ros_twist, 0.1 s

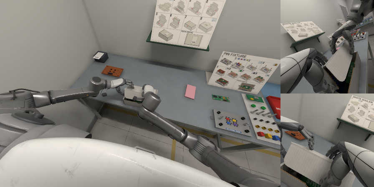R 525 118 941, 18 28 -94, 97 8 21, 76, tips 11 5 134, 25 97 136, 6 97 135, -12 98 132. L 528 242 933, 16 -42 -89, -69 60 -41, 76, tips 11 -5 134, 25 -97 136, 6 -97 135, -11 -97 132. Base. Head 16 55. Camera 122 23 1542, 55 16 -82, 28 -96 0

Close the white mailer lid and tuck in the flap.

right_twist: {linear: {x: 0.048, y: 0.005, z: -0.022}, angular: {x: -0.06, y: 0.30, z: 0.08}}
right_gripper: {position: 0.074}
right_thumb: {thumb_x: 0.000, thumb_y: 0.000, thumb_z: 0.000}
right_index: {index_x: 0.000, index_y: 0.000, index_z: 0.000}
right_middle: {middle_x: 0.000, middle_y: 0.000, middle_z: 0.000}
right_ring: {ring_x: 0.000, ring_y: 0.000, ring_z: 0.000}
left_twist: {linear: {x: 0.000, y: -0.002, z: -0.006}, angular: {x: 0.00, y: 0.00, z: 0.00}}
left_gripper: {position: 0.074}
left_thumb: {thumb_x: 0.000, thumb_y: 0.000, thumb_z: 0.000}
left_index: {index_x: 0.000, index_y: 0.000, index_z: 0.000}
left_middle: {middle_x: 0.000, middle_y: 0.000, middle_z: 0.000}
left_ring: {ring_x: 0.000, ring_y: 0.000, ring_z: 0.000}
cmd_vel: {linear: {x: 0.000, y: 0.000}, angular: {z: 0.00}}
head: {pan: 0.00, tilt: 0.00}
